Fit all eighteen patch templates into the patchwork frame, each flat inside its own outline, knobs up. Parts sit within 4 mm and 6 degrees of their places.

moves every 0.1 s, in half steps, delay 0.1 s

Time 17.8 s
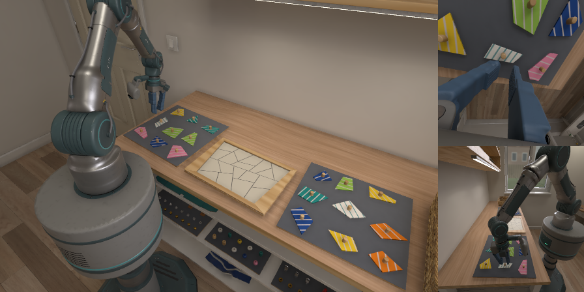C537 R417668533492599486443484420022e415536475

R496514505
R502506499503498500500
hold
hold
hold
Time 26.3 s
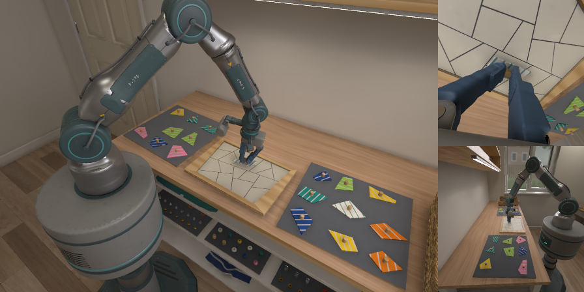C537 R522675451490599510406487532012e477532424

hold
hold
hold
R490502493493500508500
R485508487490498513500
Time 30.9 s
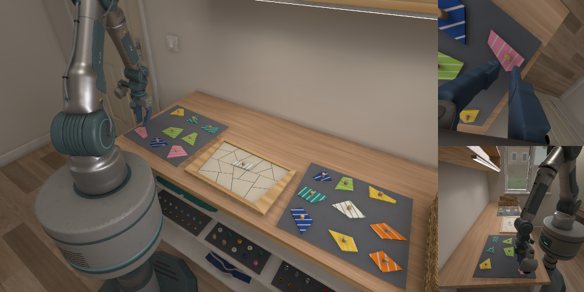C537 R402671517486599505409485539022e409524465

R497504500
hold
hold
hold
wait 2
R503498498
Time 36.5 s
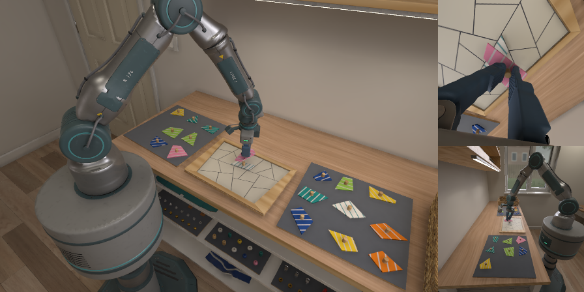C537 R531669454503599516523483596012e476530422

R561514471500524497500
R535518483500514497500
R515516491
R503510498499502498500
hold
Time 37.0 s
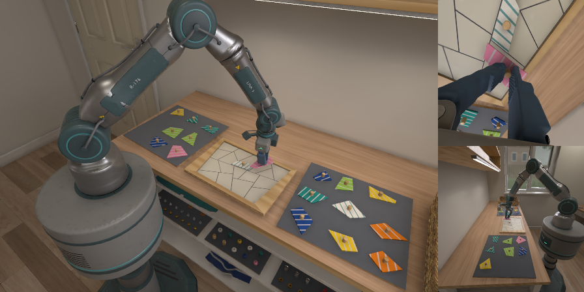C537 R543674448506599516536483592012e482535420

hold
hold
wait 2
R496498501
R494496499
R494496499
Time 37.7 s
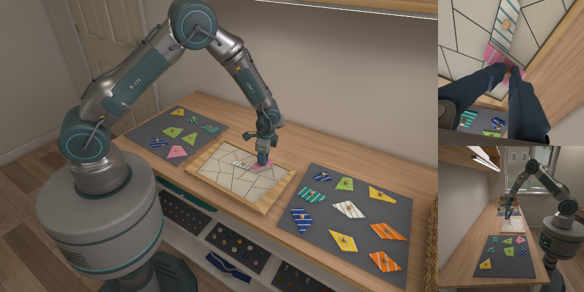C537 R543674449506599515537484592012e481535420

hold
hold
R497510500
R496520501
R496522501
R497516500
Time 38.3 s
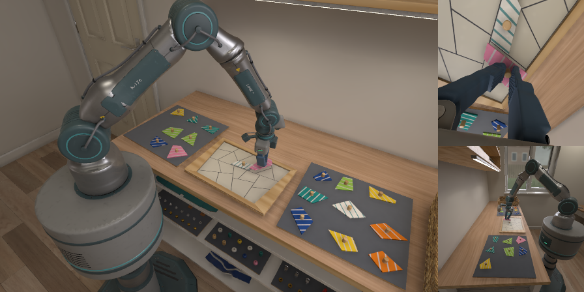C537 R542677449506599515537484592012e483537421

R498512501
R500506503
R497502502
R497498500
hold
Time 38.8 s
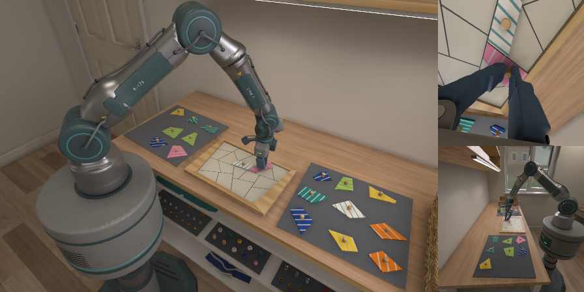C537 R542679449506599515537484592012e484538422

hold
R497498500500500500505
hold
hold
hold
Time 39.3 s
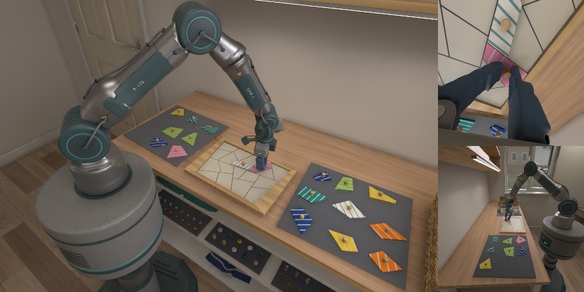C537 R542679449506599515537484592017e484538422

R497492500
R498484501
R498468504
R493452508500504500500
R477446526500510500505
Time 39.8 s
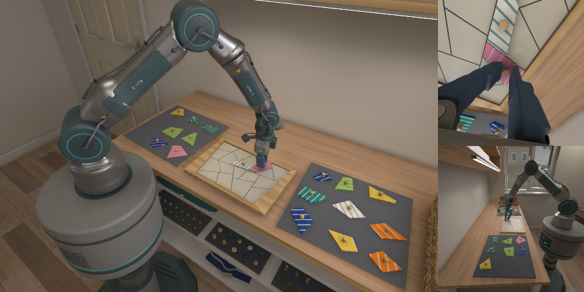C537 R543675450506599515537484592017e483537422

R453454551500520500500
R435470576500530500500
R426486587500536500500
R424494591500538500500
R424498591501538502500
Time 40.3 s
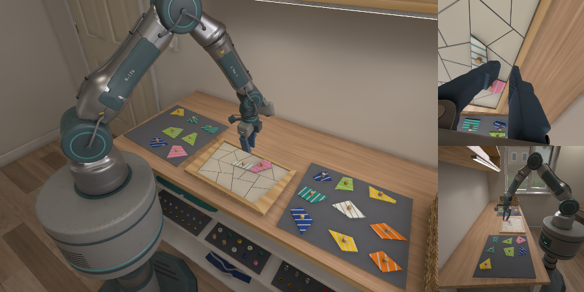C537 R527668469510599512560484579022e469528432

R422496593501540502500
R422498593501540502500
R421498591501540502500
R423498590501540502500
R424498589502540499500
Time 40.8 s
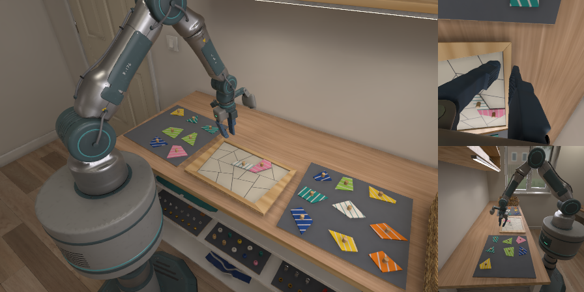C537 R508668492513599508583484553022e458527446

R426500585502538499500
R435504576501538502500
R446508562501538502500
R463514541501532502500
R477516523501522502500
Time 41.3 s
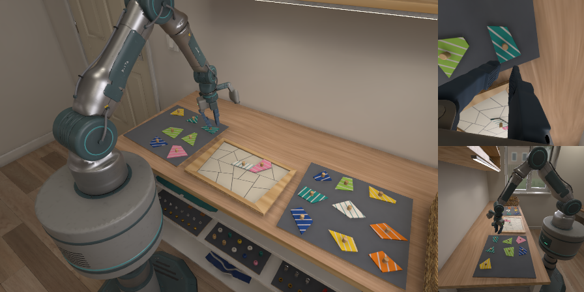C537 R494669509516599504595484526022e450530457

R490510510501512502500
R496504501500506500500
hold
hold
hold
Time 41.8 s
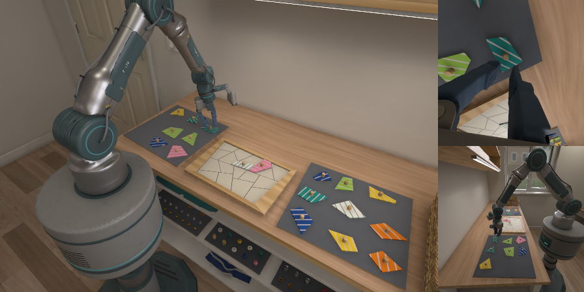C537 R492672511516599502597484518022e449532460

R492510509
R486522518
R487534523502498499500
R493534520
R497524512
R496514505
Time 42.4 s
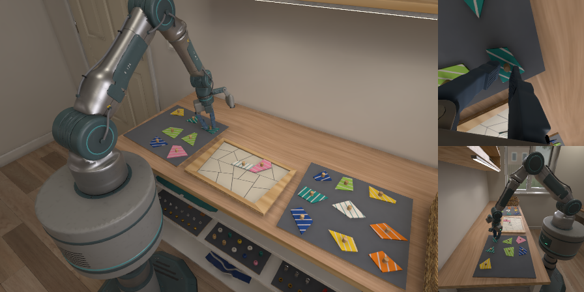C537 R490679516516599503597484518022e449538465

hold
hold
hold
R499498498500500500488
hold
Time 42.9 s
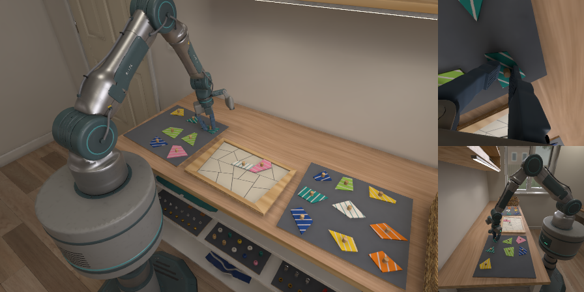C537 R490680516516599503597484518022e449539466

hold
hold
hold
R499498498500500500497
hold
hold
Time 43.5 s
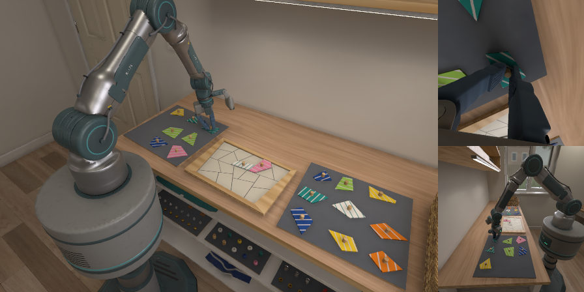C537 R490680516516599503597484518012e449539466

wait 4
R499496498
R499492498
R499484498
R499476496500496500500
R501470494500484500500
R503468490500470500500
R505472484500452500500
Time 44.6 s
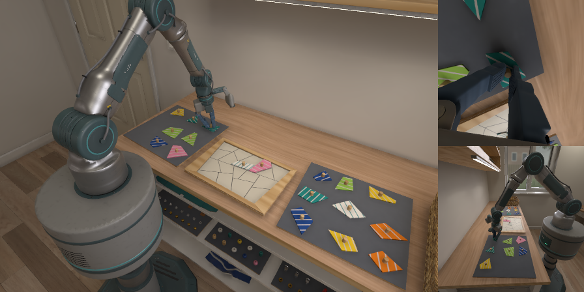C537 R490676516516599504596484523012e449536464

R507476480500438500500
R510480477500432500500
R509482475500430500500
R509486473500428500500
R509488473500428500500
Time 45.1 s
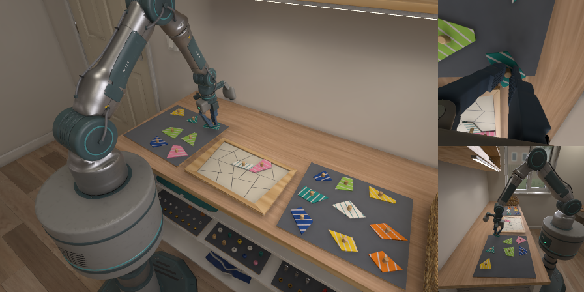C537 R492671511511599511572484568012e451531457

R511490471500428500500
R510494470500428500500
R510496470500428500500
R510496470500428500500
R510496470500428500500
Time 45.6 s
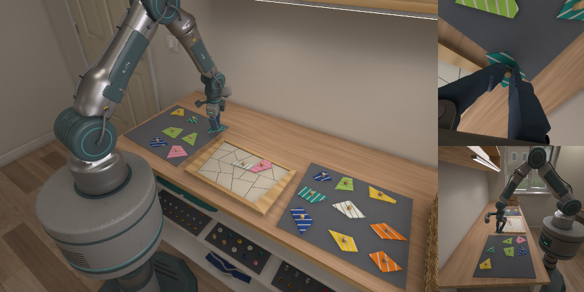C537 R495669504502599516517484597012e455529451

R508498471500428500500
R510498470500430500500
R508498468498430501500
R508498468498428501500
R510498470500428500500
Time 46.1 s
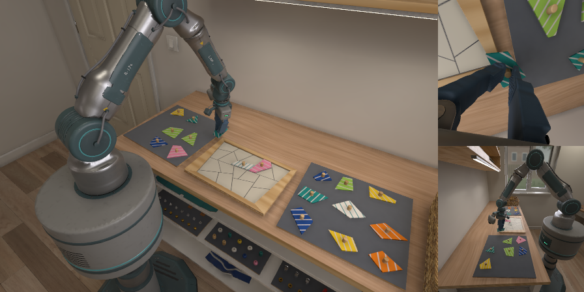C537 R499669496491599513451484586012e461530447

R510498470500428500500
R510498467500428500500
R510498467500430500500
R510500467500430500500
R511502469500430500500
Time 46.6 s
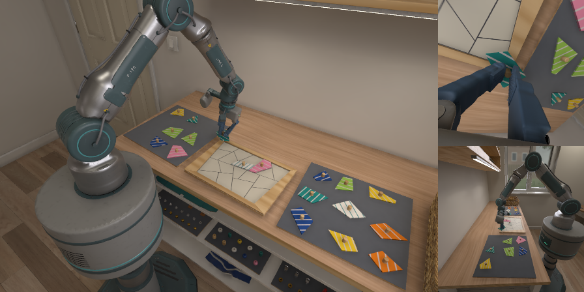C537 R501669489485599507412483545012e465531445

R511504469500428500500
R510506470500430500500
R508508471500436500500
R507510477500450500500
R505512481500466500500
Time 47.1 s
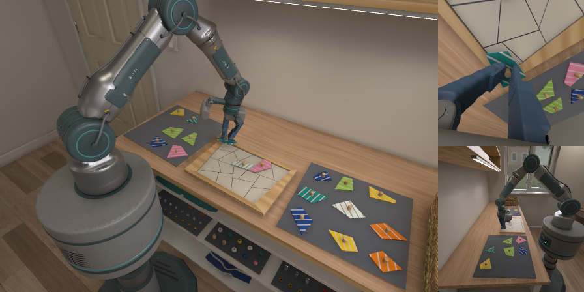C537 R505671481482598498403482485012e468534444

R501510489
R499508496499496498500
hold
hold
hold
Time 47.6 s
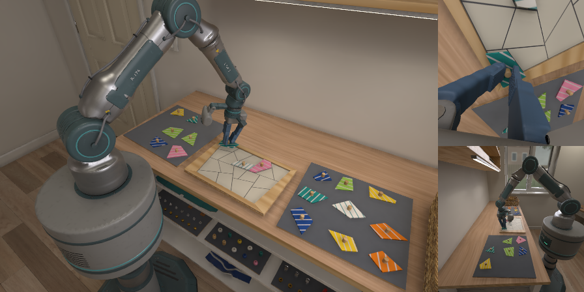C537 R506674479483598495406482470012e469536445

hold
hold
R497496500500498500500
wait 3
R498508497
R498518497
